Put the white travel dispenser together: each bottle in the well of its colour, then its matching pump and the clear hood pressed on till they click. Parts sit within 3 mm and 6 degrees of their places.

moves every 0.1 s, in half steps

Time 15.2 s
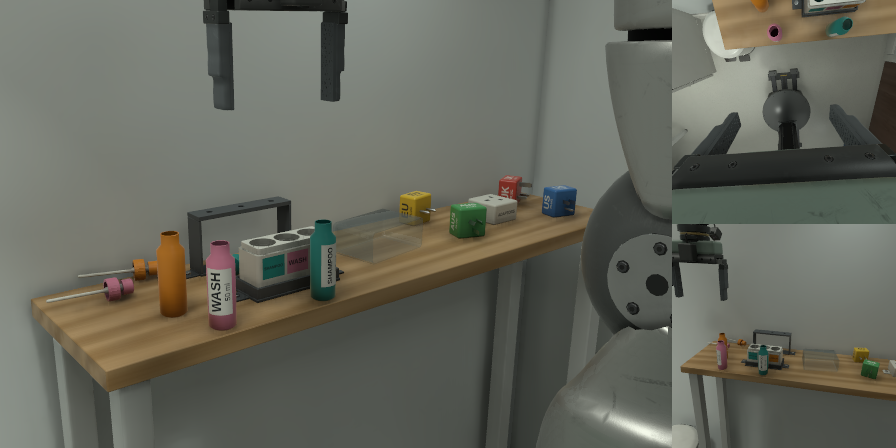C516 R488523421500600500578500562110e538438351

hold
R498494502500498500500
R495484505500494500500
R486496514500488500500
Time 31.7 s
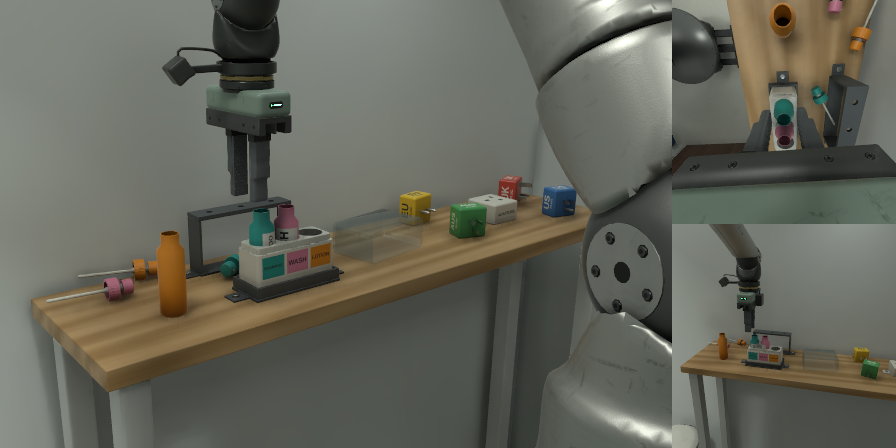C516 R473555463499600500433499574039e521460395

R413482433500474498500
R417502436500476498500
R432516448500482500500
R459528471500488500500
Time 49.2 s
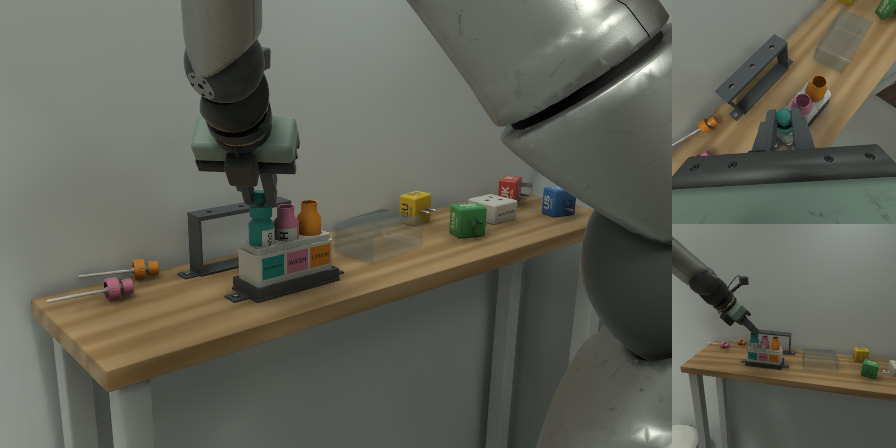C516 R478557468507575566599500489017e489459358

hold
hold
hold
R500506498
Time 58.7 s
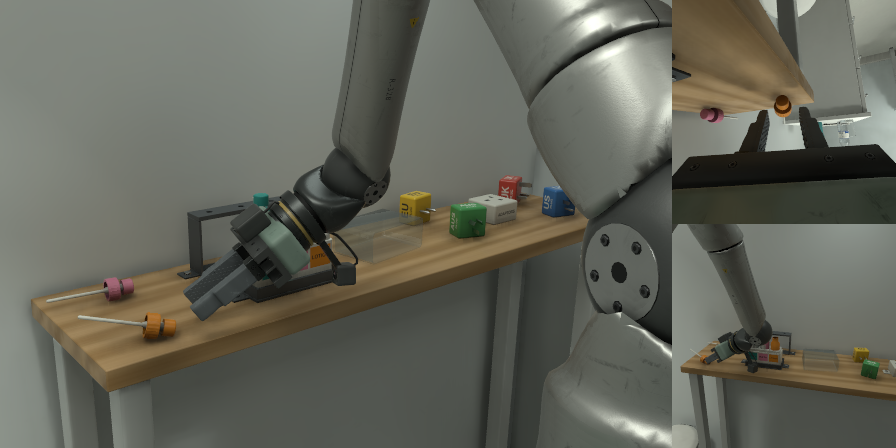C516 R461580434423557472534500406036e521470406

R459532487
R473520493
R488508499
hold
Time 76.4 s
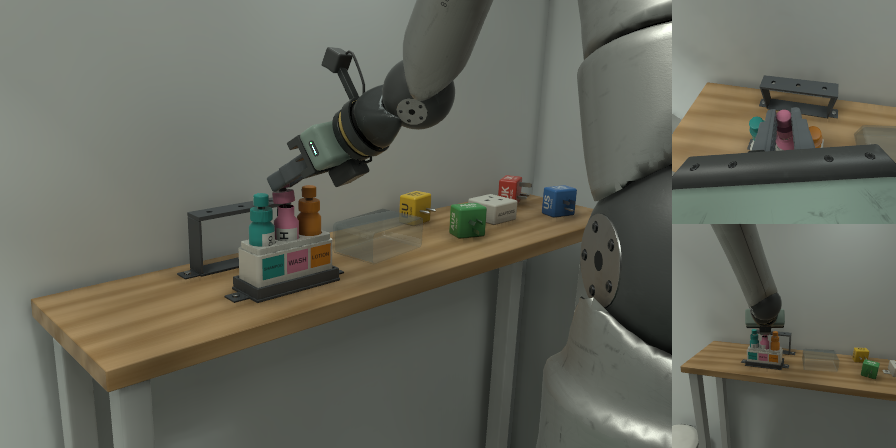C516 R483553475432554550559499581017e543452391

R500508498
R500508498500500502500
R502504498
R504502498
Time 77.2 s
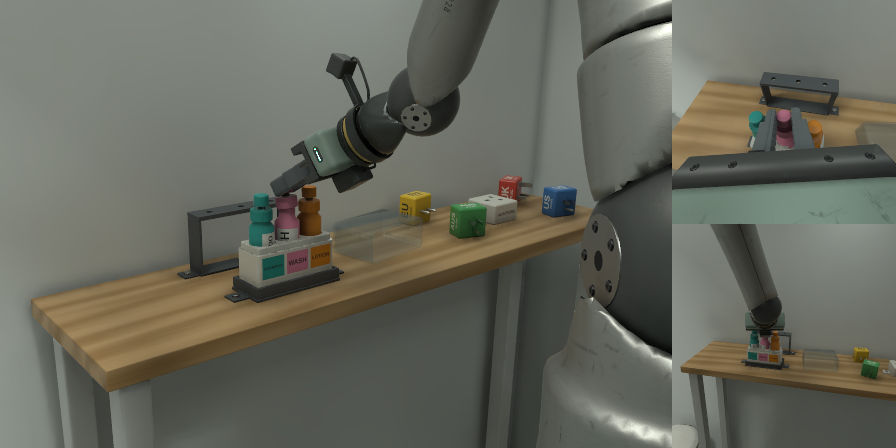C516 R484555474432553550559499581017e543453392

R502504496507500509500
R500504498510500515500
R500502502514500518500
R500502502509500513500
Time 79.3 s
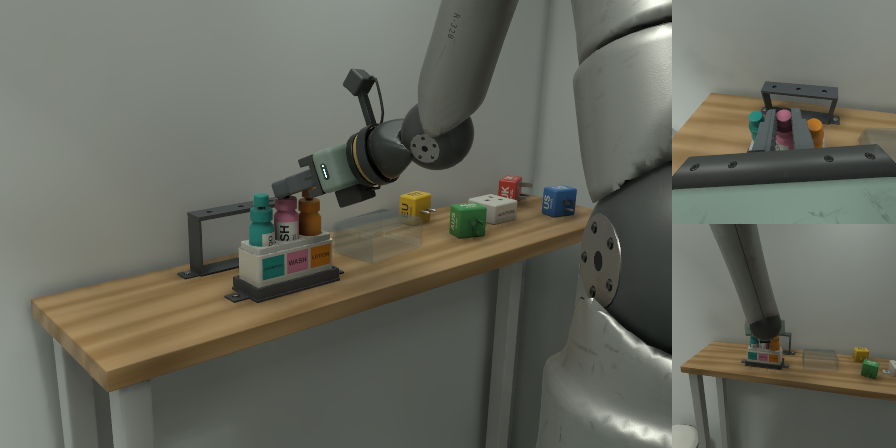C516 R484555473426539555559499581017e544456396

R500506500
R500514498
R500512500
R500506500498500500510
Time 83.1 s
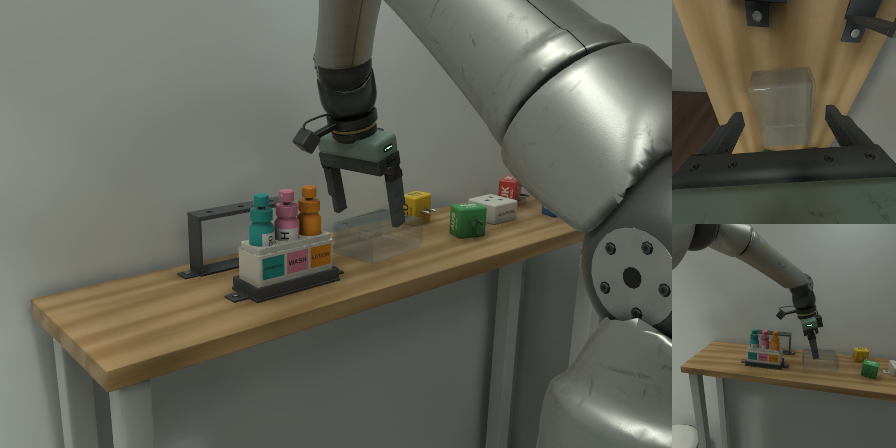C516 R514574506518596519427500568100e510483412

R505536509e494524513
R507534507
R504522502
R504510502
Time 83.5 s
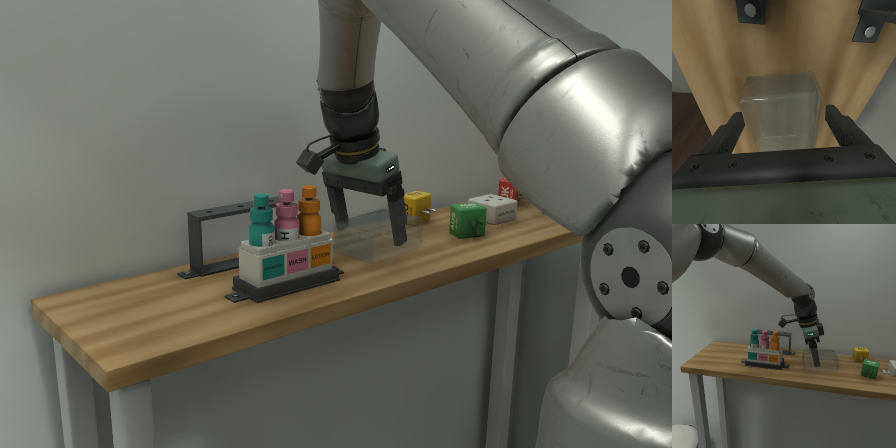C516 R515581507518596519427500568100e509487414

hold
hold
R500500500500502500474
hold
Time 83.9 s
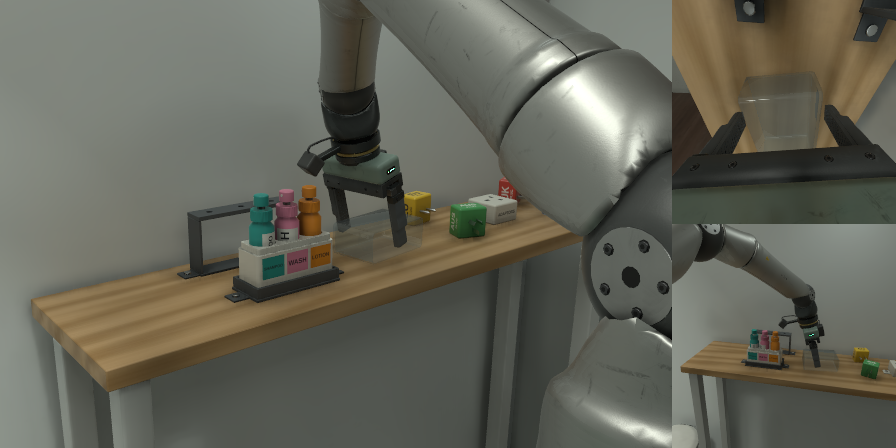C516 R515581508518596519427500568082e510487414

hold
hold
R500500498
hold
hold
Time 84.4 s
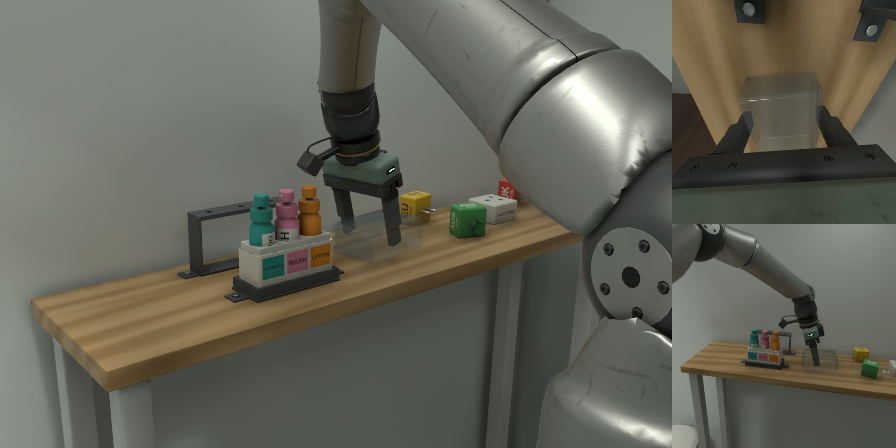C516 R515581508518596519427500569077e509487414

hold
R500488502502502502500
R500476502507510505500
R502466502519526510500
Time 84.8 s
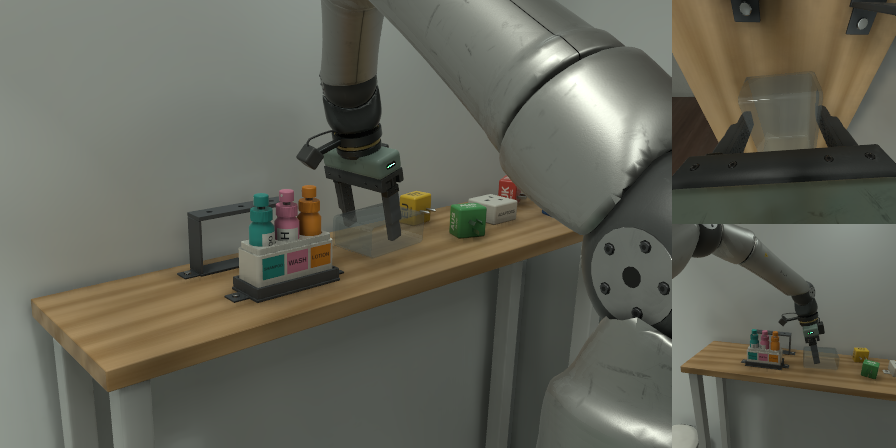C516 R515578508517596522432495573077e510485413

R502460502530542518500
R502458500537552527500
R504458498541556531500
R506460499540556535500
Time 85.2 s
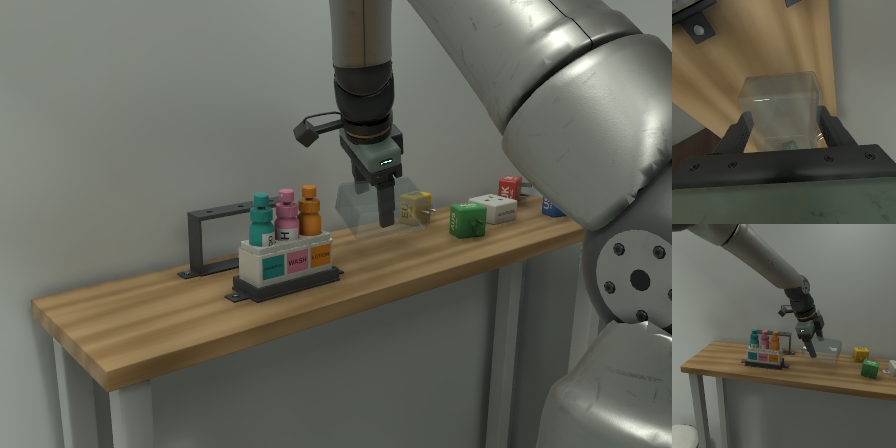C516 R516569508510589544469461587077e508475404

R506462497538554541500
R508466497537552545500
R509470495535550546500
R509476495531544548500
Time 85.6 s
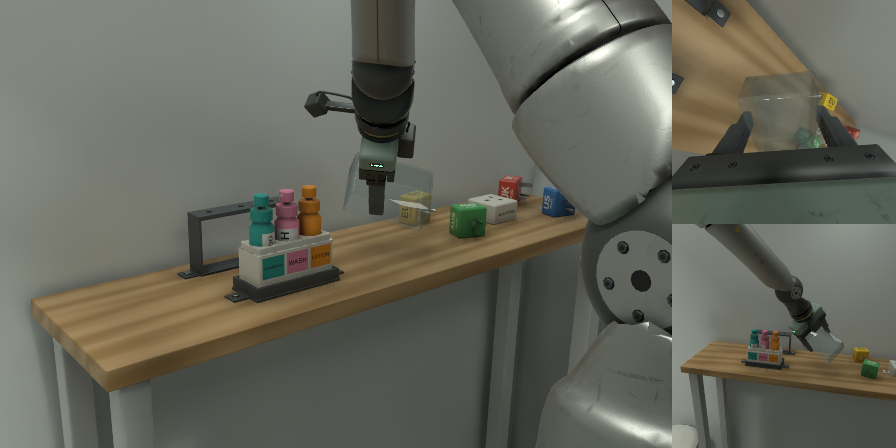C516 R518562507503577564520437575077e512465397

R511480493529538546500
R511486493523532541500
R507490493520526537500
R509496495520524539500
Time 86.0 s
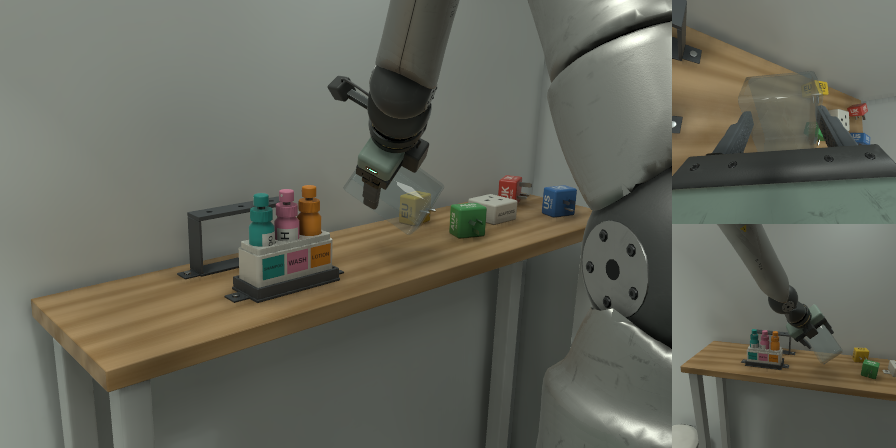C516 R520560505499564577556437554077e531458397

R509498493523524545500e612502523
R507504493524526555500
R507510493527526564500
R505518493526524570500
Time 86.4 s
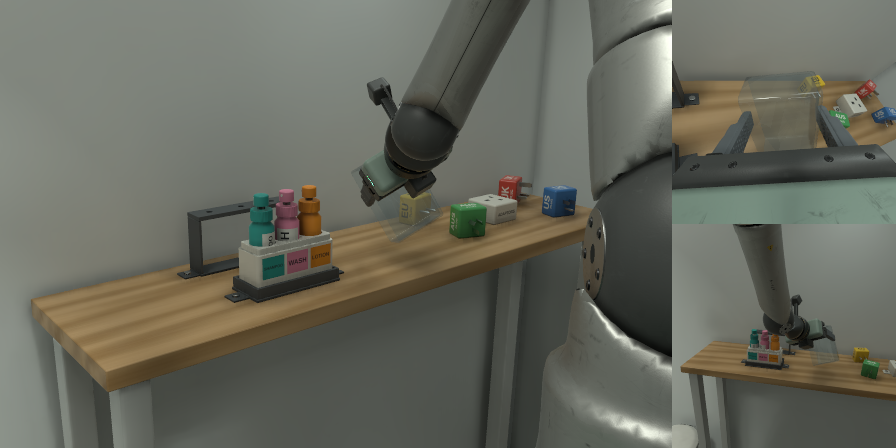C516 R522561504493549587583455532077e553461403

R505522493526520570500
R505522495523516563500
R502524496516510552500e566566538
R500524498508506531500e543552529
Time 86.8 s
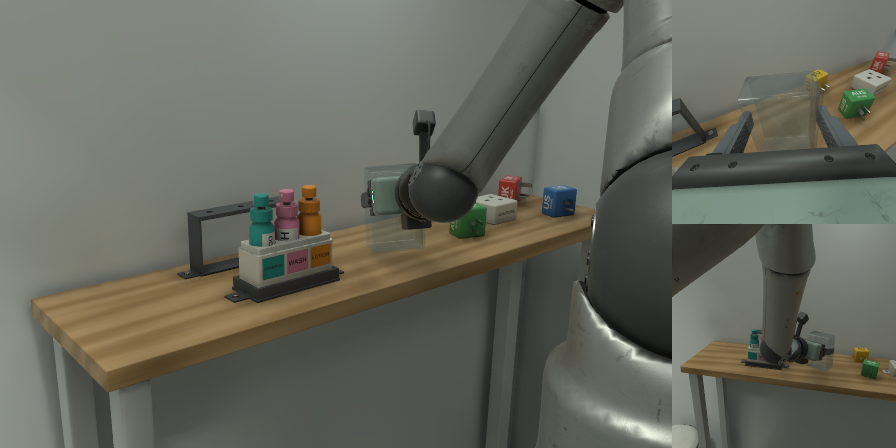C516 R523566502485528595599498516077e570474412

R500524500505502511500e518534520
R498516500502500502500
R502510500500500500519
hold
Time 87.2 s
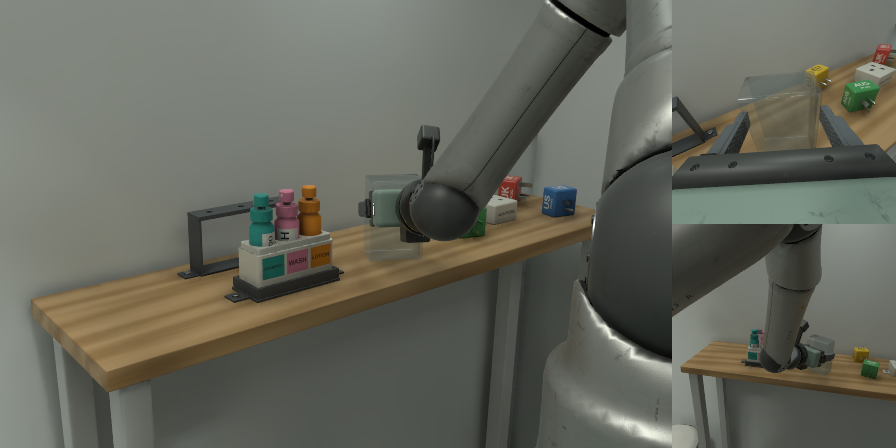C516 R523569502485526595599500515086e572479415

hold
hold
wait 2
R502496486
R504490468
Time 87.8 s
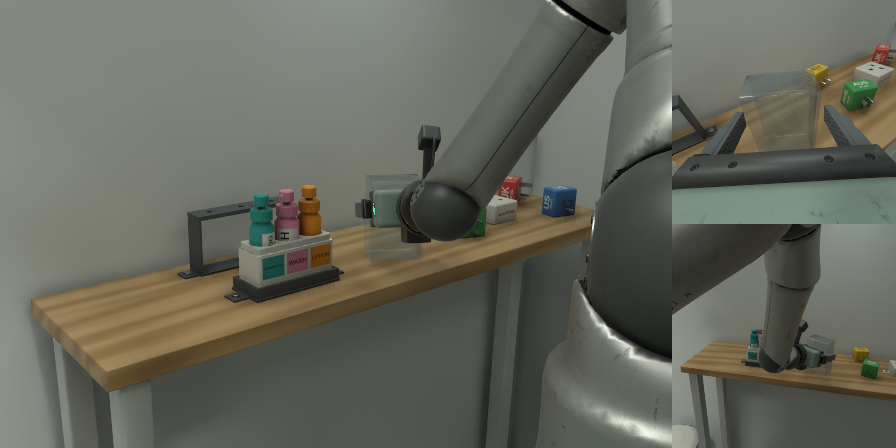C516 R523568500485526595599500515096e572479414

R509484443
R512478431498498500500
R510472447491486491500
R507470473484472484474
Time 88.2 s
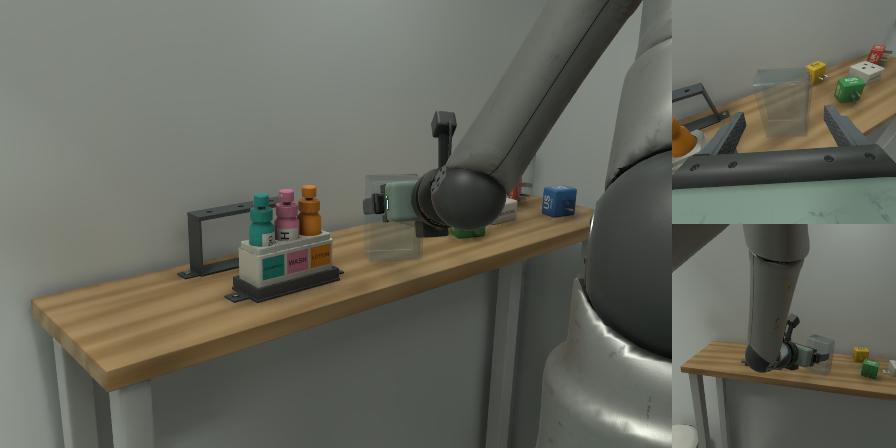C516 R525563488480531593597497523096e573469406

R508468497480464480500
R511466513478460477500e533462439
R510470521478456479500
R513476524480456482500
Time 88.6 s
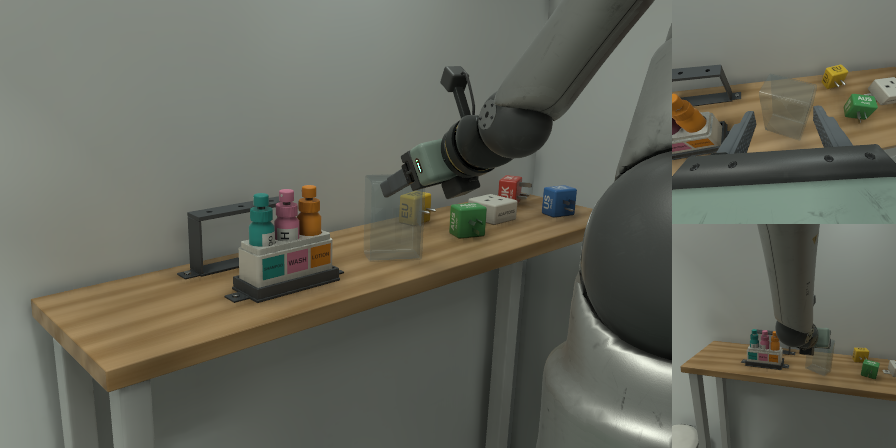C516 R527557491459550577584488552070e581461394

R515484524482458482500
R515488524486460484500
R515488524487462486500
R518490522489462489500
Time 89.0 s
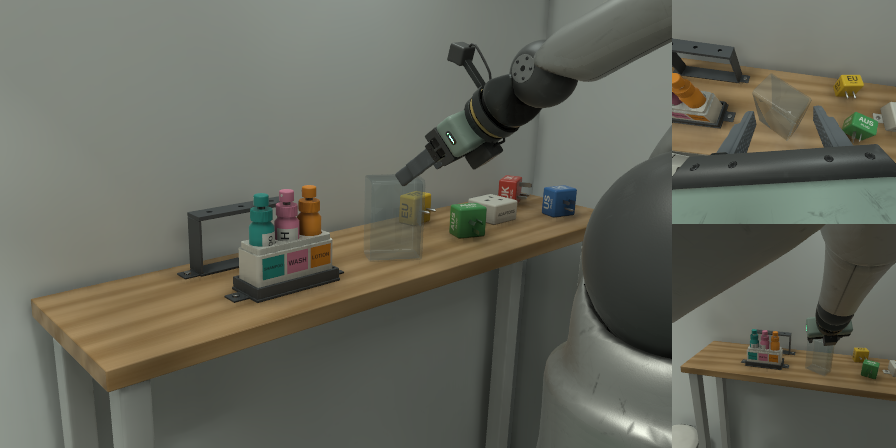C516 R530553496446563556563486576070e605478393

R518496522489458491500
R520504522487454492500
R520510522487450492500
R520516522487448494500
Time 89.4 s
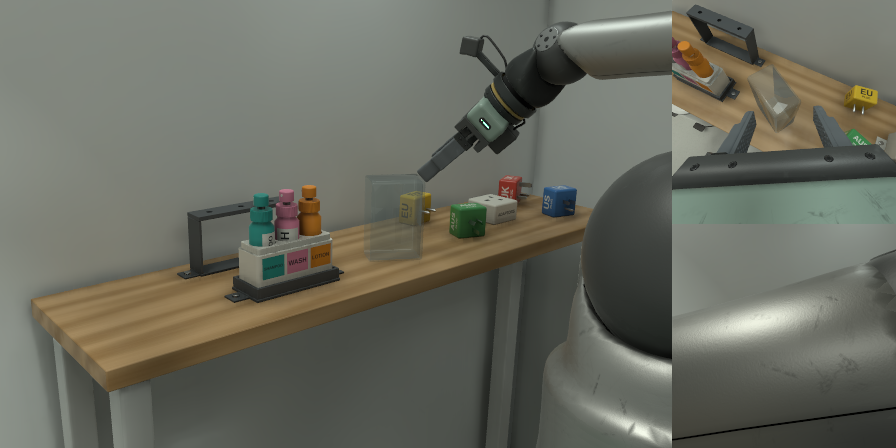C516 R535554502435570529532491594070e614505402

R518524520488448497500
R516530516490448499500
R509534511492454501500
R503534506492462501500
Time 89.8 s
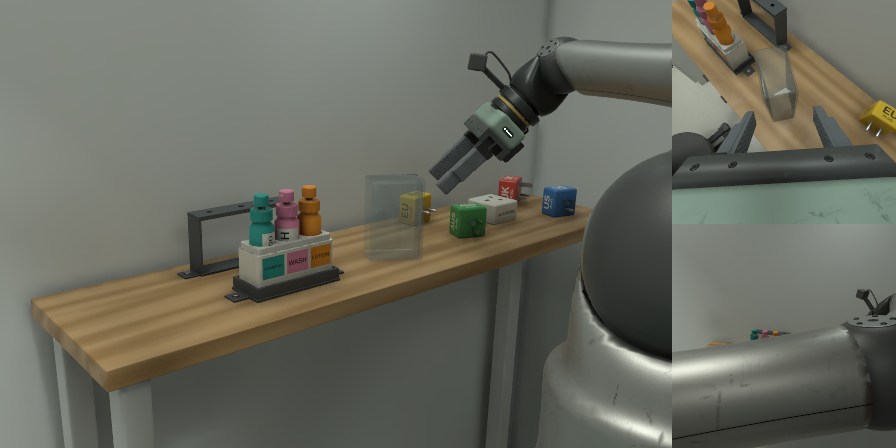C516 R538561505430571499496498600070e602519416

R496526502494474501500
R490518499498484500500
R494510497500492500500
hold
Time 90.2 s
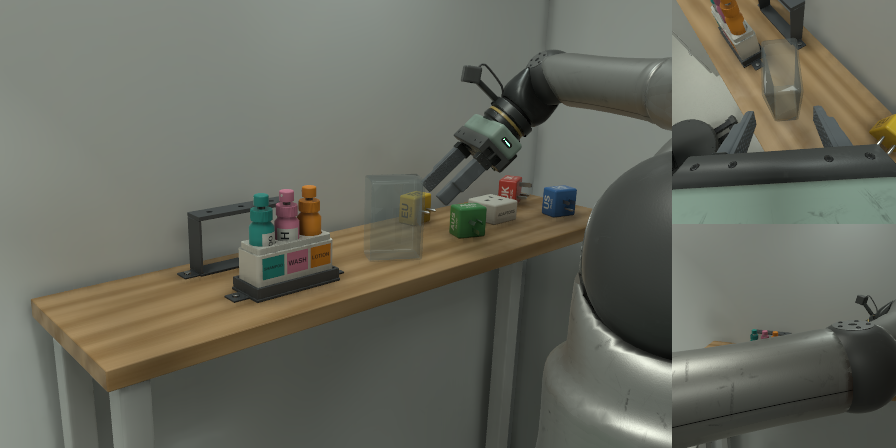C516 R536564505430570489485500599070e594523422

R500500500
hold
hold
hold
R488512499
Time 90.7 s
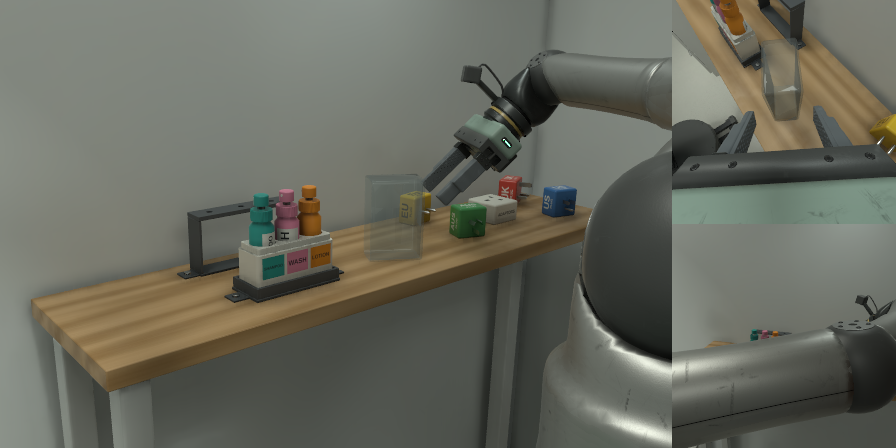C516 R536564505430570490485500599070e594523422

R476524497
R466532496
R464534496
R468534494
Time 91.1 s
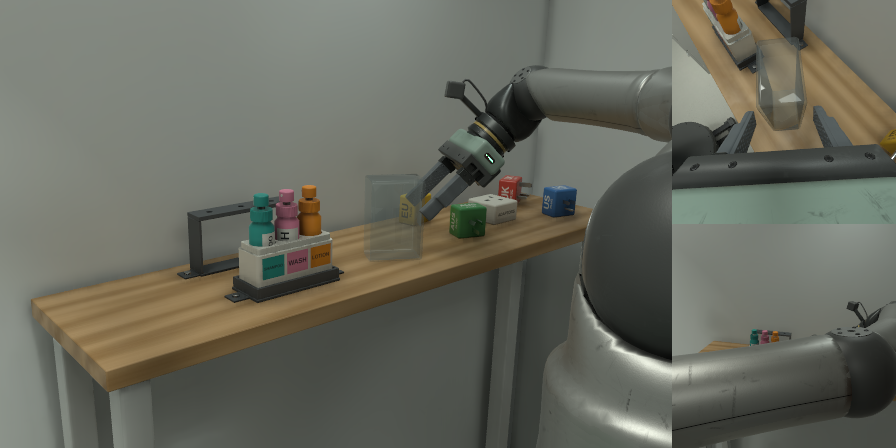C516 R530570504430570489485500599070e594525422

R474528497
R484518498
R492508499
hold
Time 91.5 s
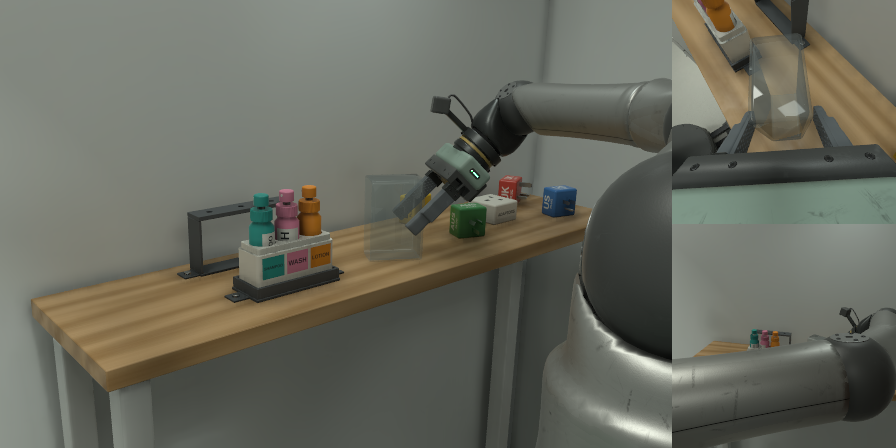C516 R526575503430571490485500599070e593527423

hold
R500500500500498500468
hold
hold
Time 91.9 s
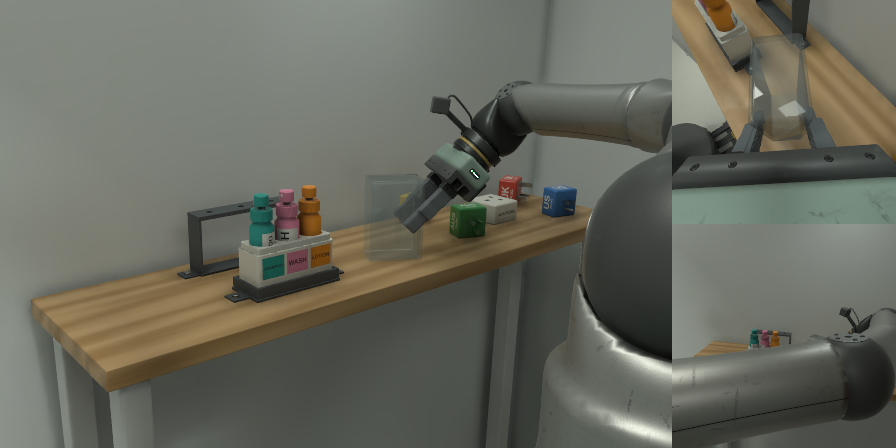C516 R526575503430571489484500599047e593527423

hold
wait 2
R500486500502500496500
R498468498505500493500
R489448493514498482500e510446487
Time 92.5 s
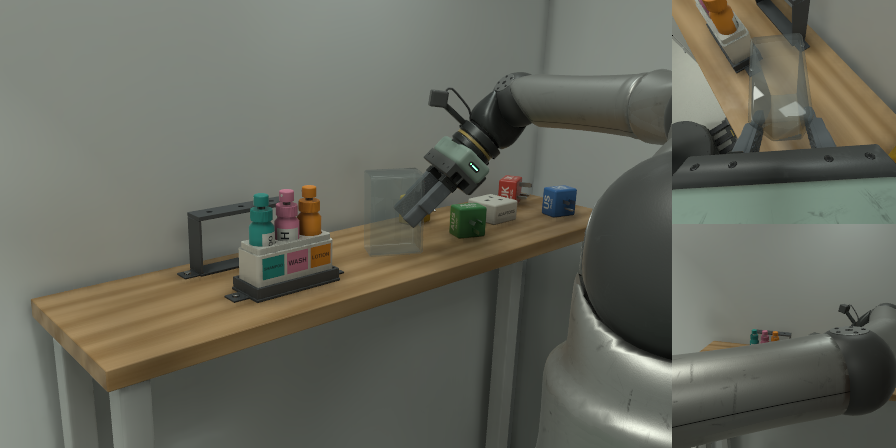C516 R526571503432573490484498599047e593524423

R479434488523496473500e508420483
R472426479528494463500e498398480
R465430474529492459500
R459436471527492457500
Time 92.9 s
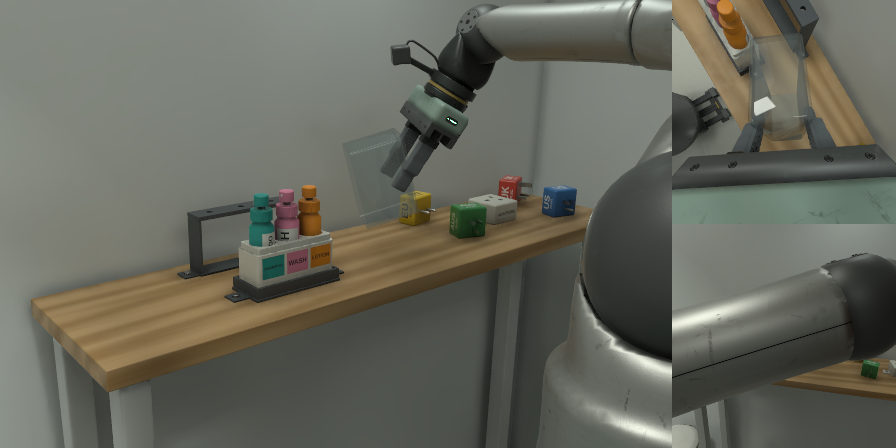C516 R520557499453588504477484596047e593504418

R457442469527490455500
R457446469526490453500
R456450467524490452500e428412479
R452456464522488450500e420424481
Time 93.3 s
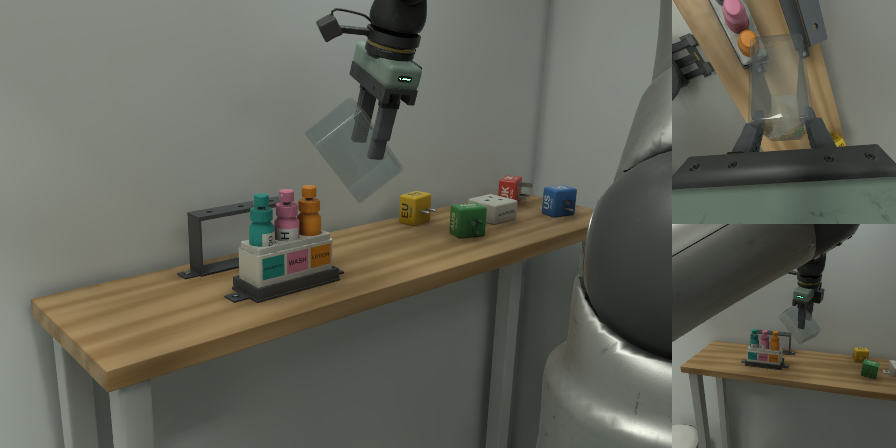C516 R510545492486597520463476590047e580481413

R452462462520488450500e409434483
R448468462518490448500e401446484
R446472461516490448500e396462490
R444480459514490447500e394478496
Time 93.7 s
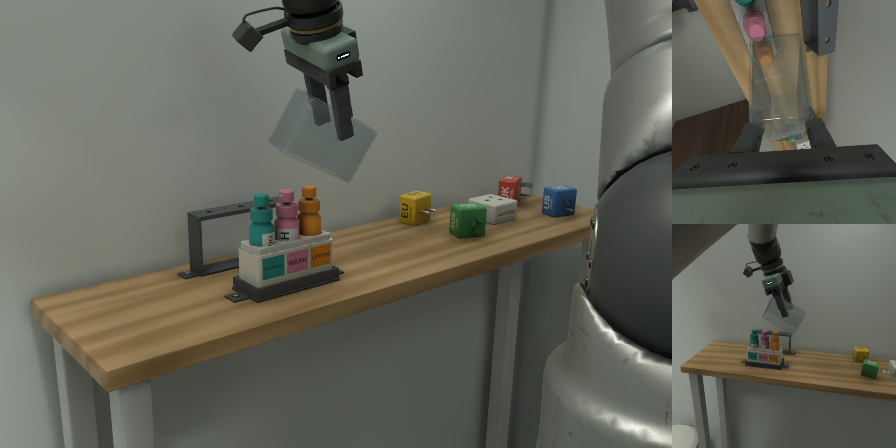C516 R499537484521592534447481583047e559469410

R445488457512492447500e393492500
R450502462510494451500e401508504
R461512469507496457500e414518508
R478520481505496470500
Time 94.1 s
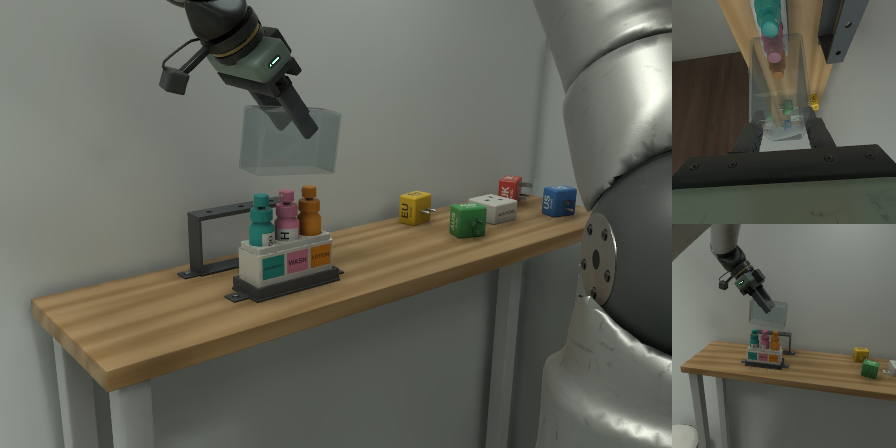C516 R489537475550575542439497579047e537470411

R491520493502498484500
R500512498501500494500
hold
hold
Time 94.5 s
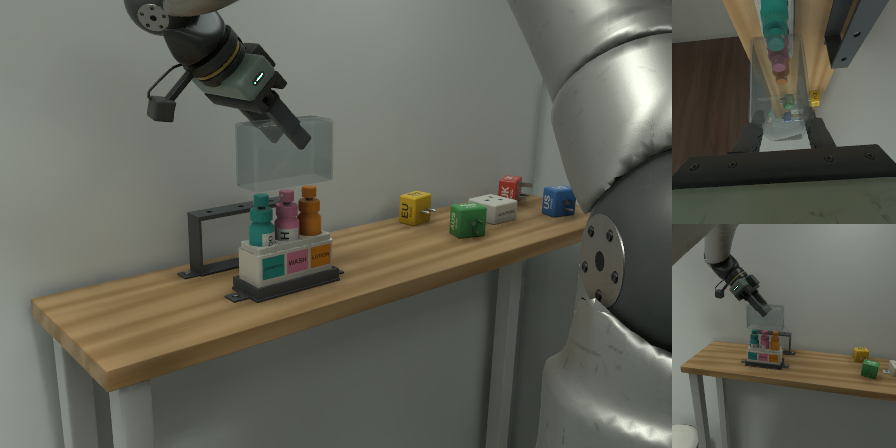C516 R487540474555571544438500578047e533472412

hold
R500518500
R500536500
R500550500
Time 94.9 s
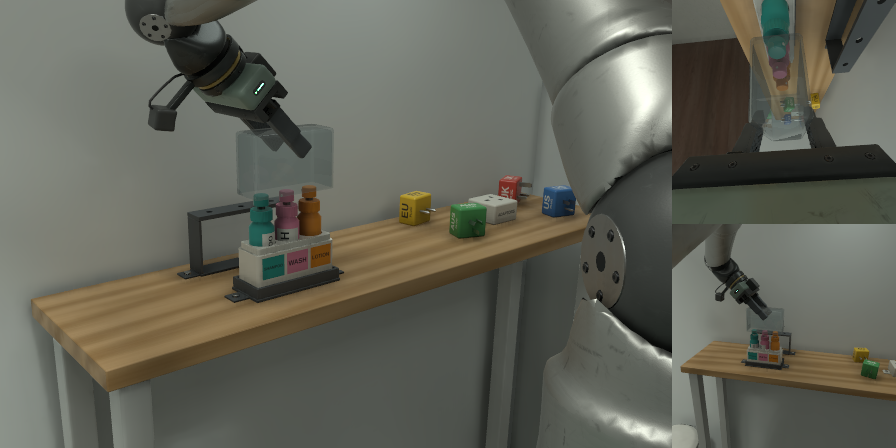C516 R487544474555571544438500578047e533473413

R500554500
R500554500e496528520
R500546500
R500530500
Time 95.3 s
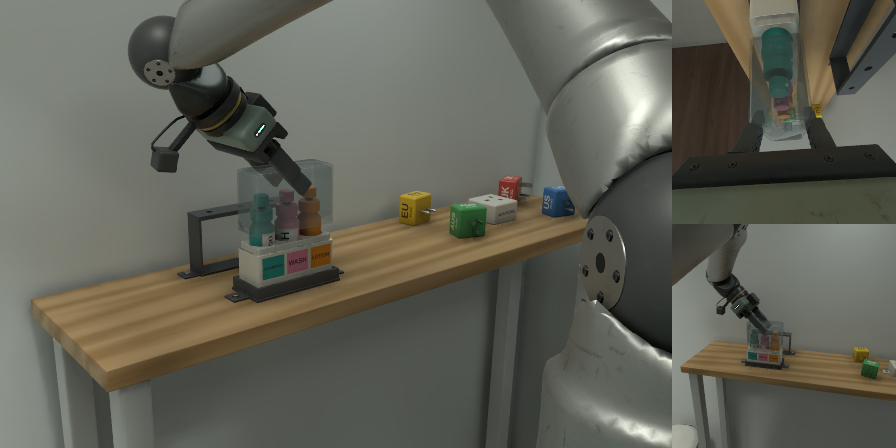C516 R488555474555571544438500578047e532478416

R498514500
R498506500
R500502500
hold
hold
